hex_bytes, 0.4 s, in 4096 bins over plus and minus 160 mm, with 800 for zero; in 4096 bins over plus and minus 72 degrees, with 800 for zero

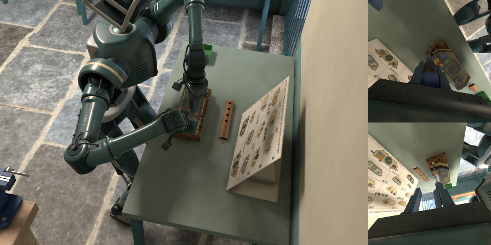R 41 1005 911, 24 74 62, -93 -1 36, 42. L 64 1034 1045, 0 100 0, -43 0 90, 29. Base. Camera 1256, 2 74 68, 100 -3 0

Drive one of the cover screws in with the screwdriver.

8008008008008008009D580F7FF80A7FF802CA9FFF800800800
